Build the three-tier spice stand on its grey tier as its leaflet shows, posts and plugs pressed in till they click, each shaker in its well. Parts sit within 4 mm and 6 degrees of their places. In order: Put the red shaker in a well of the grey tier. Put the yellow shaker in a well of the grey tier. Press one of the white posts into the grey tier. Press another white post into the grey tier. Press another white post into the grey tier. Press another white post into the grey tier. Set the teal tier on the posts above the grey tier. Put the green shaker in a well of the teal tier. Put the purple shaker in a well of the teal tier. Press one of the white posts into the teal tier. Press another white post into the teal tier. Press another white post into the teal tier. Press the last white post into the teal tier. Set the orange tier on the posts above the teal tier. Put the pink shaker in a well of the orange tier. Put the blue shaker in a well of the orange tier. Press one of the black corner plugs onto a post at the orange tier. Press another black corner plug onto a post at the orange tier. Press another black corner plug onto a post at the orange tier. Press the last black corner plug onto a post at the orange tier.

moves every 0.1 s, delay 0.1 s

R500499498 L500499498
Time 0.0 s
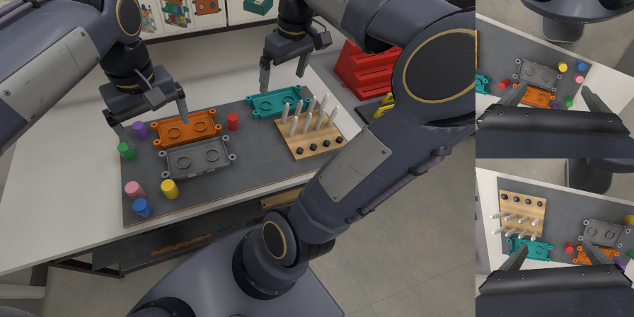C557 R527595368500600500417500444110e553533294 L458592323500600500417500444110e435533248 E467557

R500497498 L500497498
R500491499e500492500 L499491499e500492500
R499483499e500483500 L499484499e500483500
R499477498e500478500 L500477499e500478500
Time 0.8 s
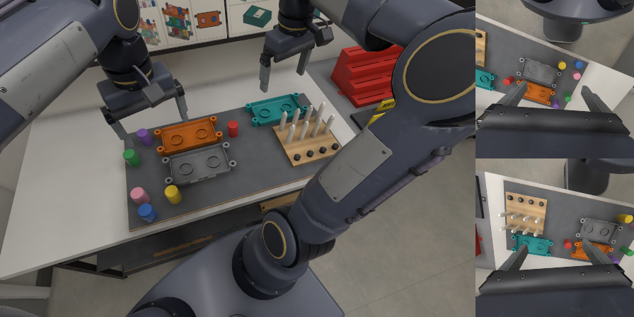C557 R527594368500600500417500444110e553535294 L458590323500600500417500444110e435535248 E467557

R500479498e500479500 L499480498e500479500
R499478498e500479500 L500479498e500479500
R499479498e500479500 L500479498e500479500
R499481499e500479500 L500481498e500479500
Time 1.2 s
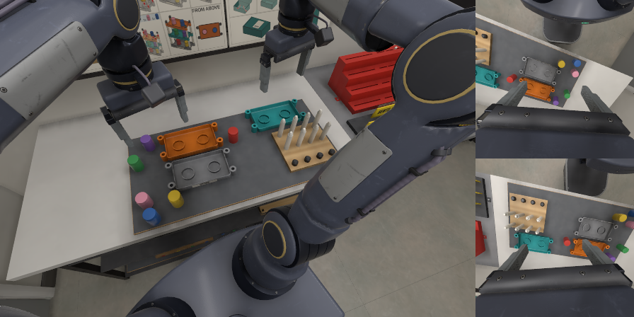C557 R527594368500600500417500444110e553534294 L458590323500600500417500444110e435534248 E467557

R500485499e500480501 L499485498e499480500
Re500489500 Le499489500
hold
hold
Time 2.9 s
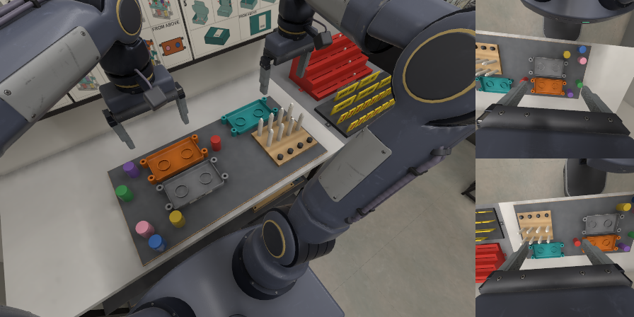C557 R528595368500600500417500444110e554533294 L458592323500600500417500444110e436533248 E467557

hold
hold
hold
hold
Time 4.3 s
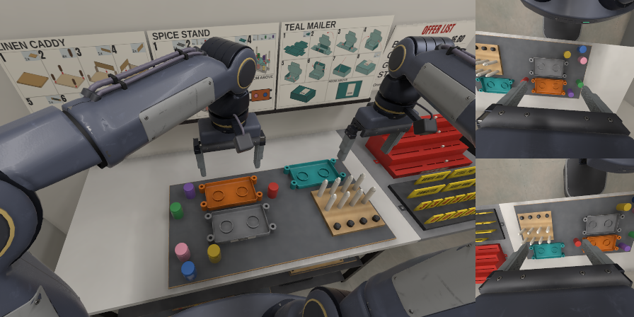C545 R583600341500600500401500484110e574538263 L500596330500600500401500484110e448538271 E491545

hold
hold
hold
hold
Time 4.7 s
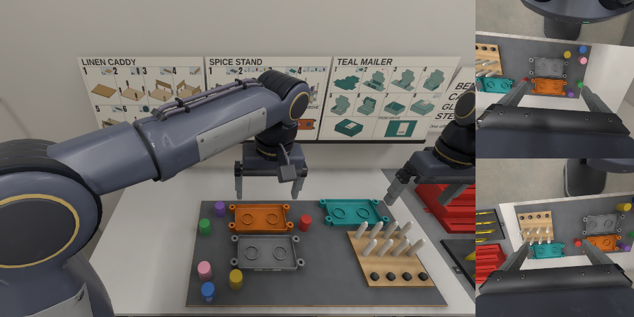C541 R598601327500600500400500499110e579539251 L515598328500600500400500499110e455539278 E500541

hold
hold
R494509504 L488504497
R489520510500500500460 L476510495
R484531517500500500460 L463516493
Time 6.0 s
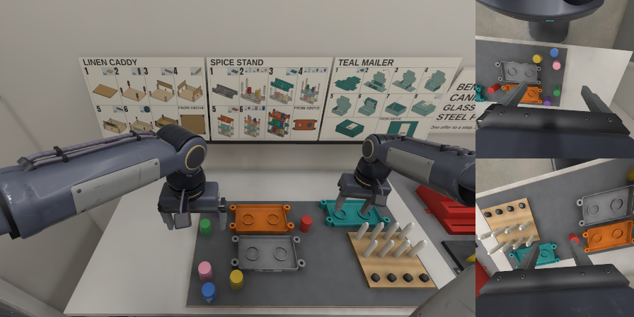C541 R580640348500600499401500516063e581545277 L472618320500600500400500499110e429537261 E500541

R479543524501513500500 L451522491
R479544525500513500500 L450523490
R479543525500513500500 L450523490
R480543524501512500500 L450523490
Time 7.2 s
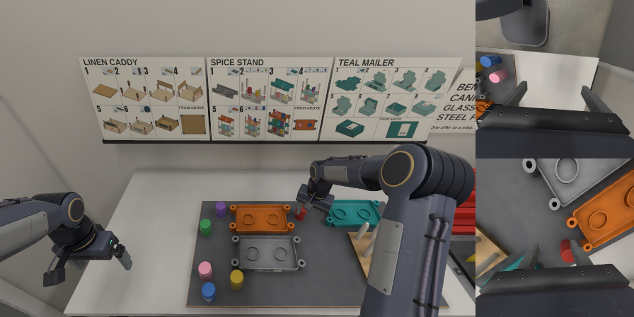C541 R564676368500600500413500549063e572564311 L414646309501600500400501499110e420539247 E500541

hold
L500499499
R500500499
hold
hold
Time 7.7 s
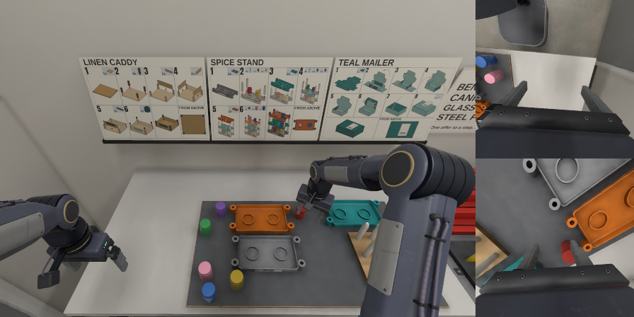C541 R564676368500600500413500549063e572564311 L412646309500600500400500499110e420539247 E500541

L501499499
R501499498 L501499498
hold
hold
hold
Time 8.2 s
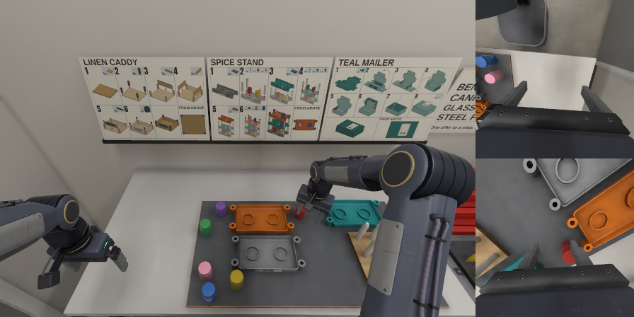C541 R564676368500600500413500549063e573564311 L412646309500600500400500499110e420539247 E500541

R499499504500493500500
R498499508500486500500
R498500510500483500500
R499500510500482500500
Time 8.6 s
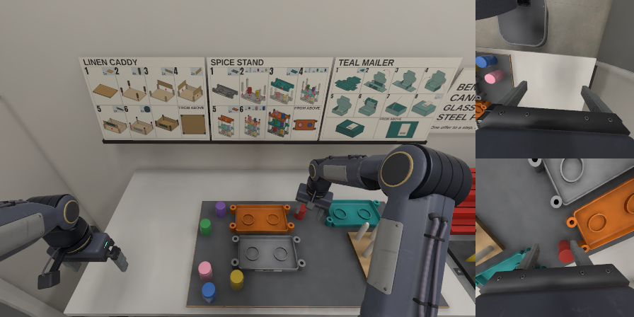C541 R563676370500600500407500537063e573565312 L412646309500600500400500499110e420539247 E500541

R499499510500482500500
R498500510500482500500
R498500511501481500500
R498499510501482500500
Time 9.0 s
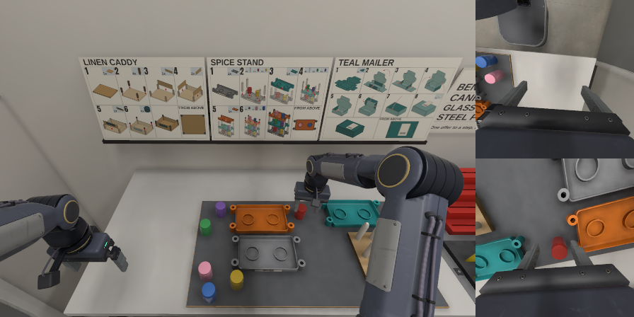C541 R562676375500600500401500511063e574569314 L412646309500600500400500499110e420539247 E500541

R498499510500482500500
R499500510500482500500
R499500510500483500500
R499500508500485500500
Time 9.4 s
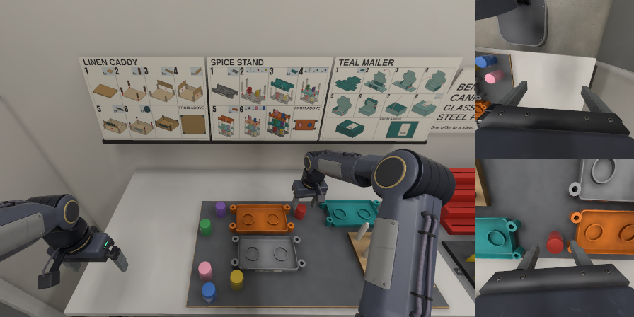C541 R562676380500600500401500484063e575572316 L412646308500600500400500499110e420539247 E500541

R499499505501491500500
hold
hold
hold
R500508500
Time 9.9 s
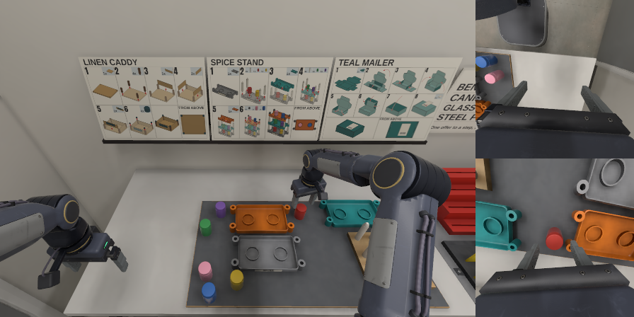C541 R561676382500600500404500473063e575574317 L412646308500600500400500499110e420539247 E500541

R500517500
R501524500499500499500
R501526499
R500523499
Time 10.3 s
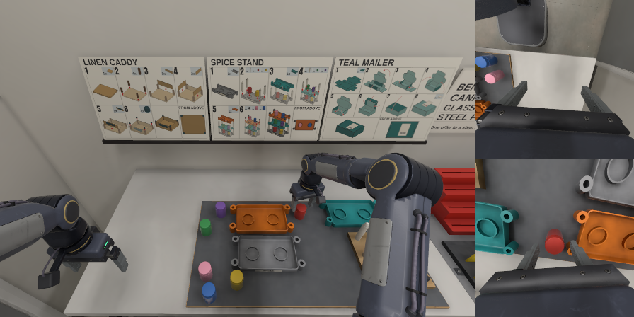C541 R561682382500600500404500473063e575578320 L412646309500600500400500499110e420539247 E500541

R500517499e503512505
R500508499
R500502499
hold
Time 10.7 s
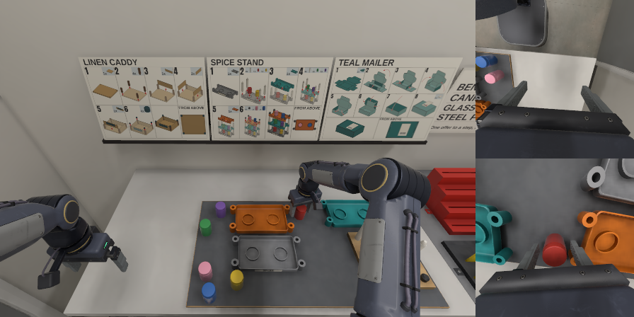C541 R561690382501600499404500473063e575583322 L412646308500600500400500499110e420539247 E500541

R500499499501500500460
R500499499501500500460
R501499499500500500460
hold
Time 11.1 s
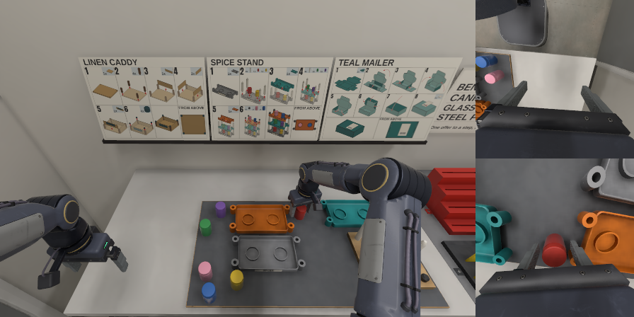C541 R561690382501600500404501473055e575582322 L412646308500600500400500499110e420539247 E500541

R500499499500500500460
R500499499500500500490
R500497499500500500490
R499488499500500500490
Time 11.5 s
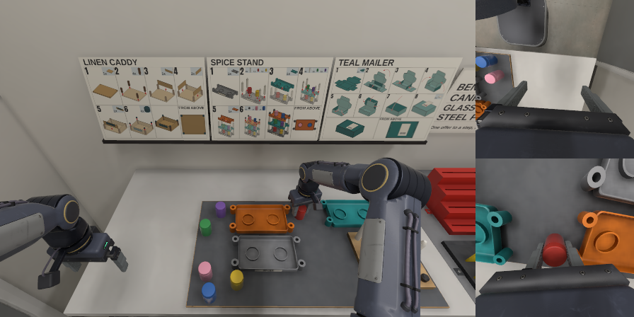C541 R561690382501600500404501473041e575583322 L412646308500600500400500499110e420539247 E500541

R497475497
R491463491
R482457484
R472464476
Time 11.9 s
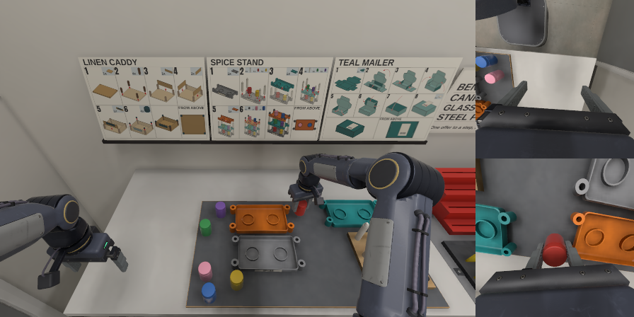C541 R559678380501600500404501473041e575576319 L412646308500600500400500499110e420539247 E500541

R464474470
R460486467
R457493465
R457501464
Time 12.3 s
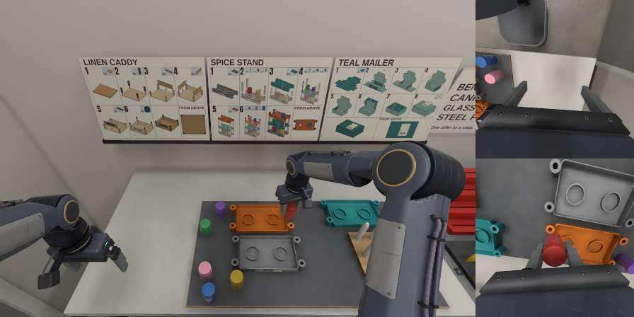C541 R543669367501600500404501473041e570564311 L412646309500600500400500499110e420539247 E500541

R458505464
R458510464
R460513466
R463518468
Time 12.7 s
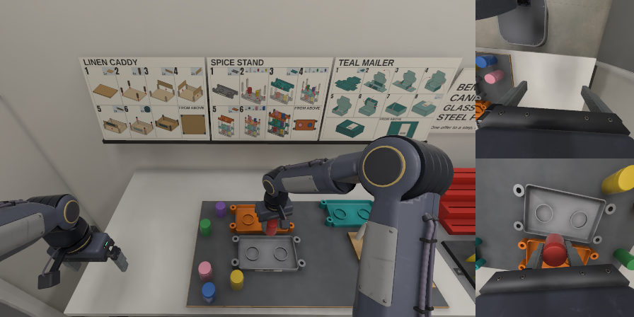C541 R525672352501600500404501473041e561558309 L412646309500600500400500499110e420539247 E500541

R466521471
R476521479
R487517488
R495509494500500501500
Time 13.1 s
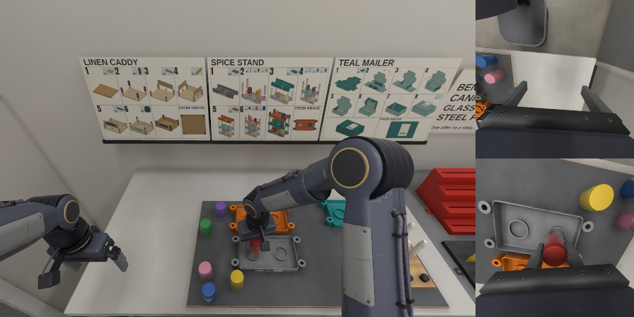C541 R513681342501600500404501473041e550560311 L412646309500600500400500499110e421539247 E500541

hold
L501499499
R501499500
hold
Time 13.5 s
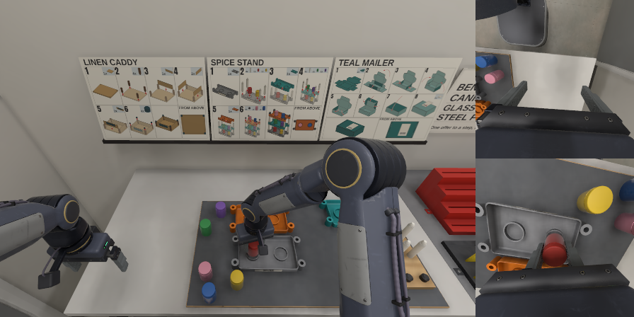C541 R512683341500600500404500473041e548561312 L412646309500600500400500499110e420539247 E500541

hold
R500504500
R500509500e500508507
R500511500
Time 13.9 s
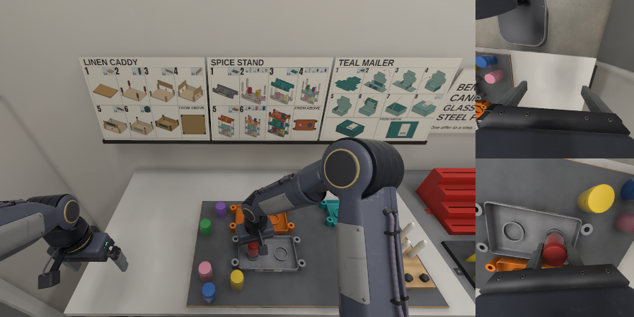C541 R512684342500600500404500473041e548561312 L412646309500600500400500499110e420539247 E500541

R501510500
R501508499
R501506499
R501504499
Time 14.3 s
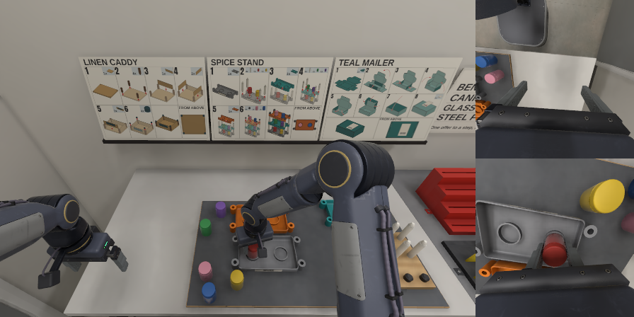C541 R512688342500600500404500473041e547564315 L412646309500600500400500499110e420539247 E500541

R501502499
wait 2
R501500499500500500514
hold
L501499499
hold
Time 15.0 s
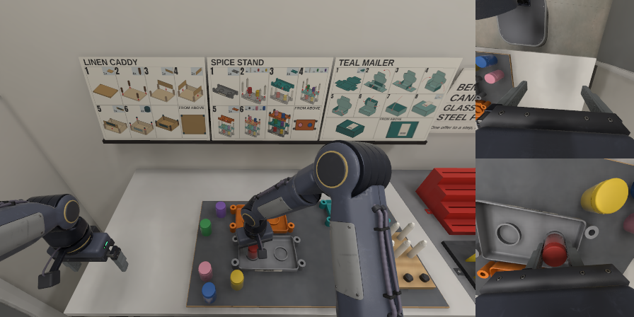C541 R512689342500600500404500473041e546565315 L412646309500600500400500499110e420539247 E500541

hold
R500500499
R500494499
R500483499
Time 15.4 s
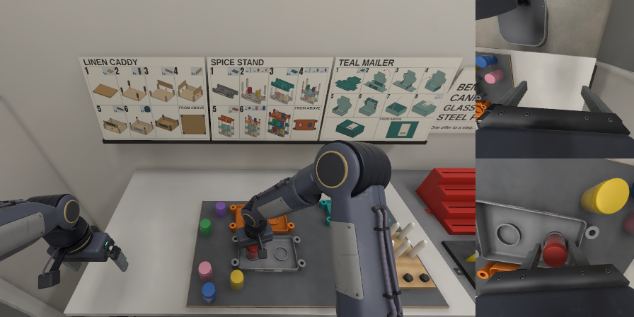C541 R512689342500600500404500473055e546565315 L412646309500600500400500499110e420539247 E500541

R499471496500502500507
R496463490500506500500
R489466480500509500500
R482479467500510500500
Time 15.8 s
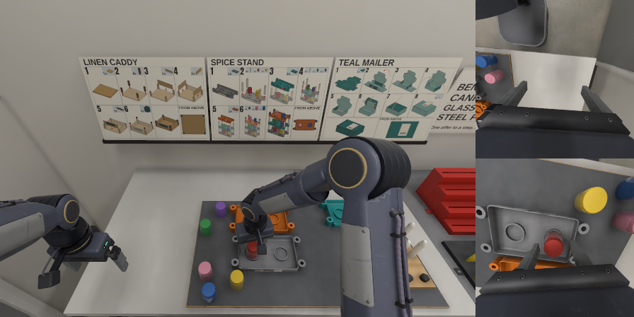C541 R511678340500600500403500477062e549558309 L412646309500600500400500499110e420539247 E500541

R478493460500511500500
R478503458500511500500
R482507464499509500500
R487507474499506500500
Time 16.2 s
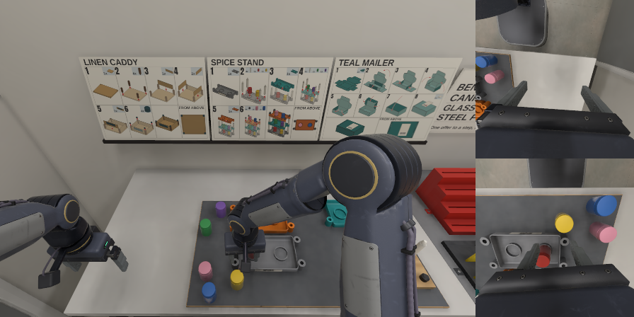C541 R503674325500600500400500492062e542552301 L412646309500600500400500499110e420539247 E500541

R493504486500504500500
R497502493
hold
hold
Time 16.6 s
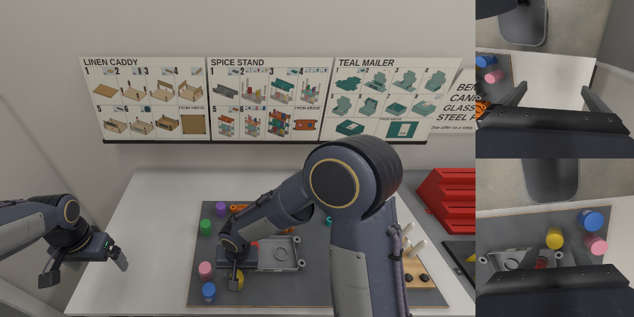C541 R499676318501600500400501499062e536551299 L413646309500600500400500499110e421539248 E500541

hold
hold
R501508499
R500517499
R500524499
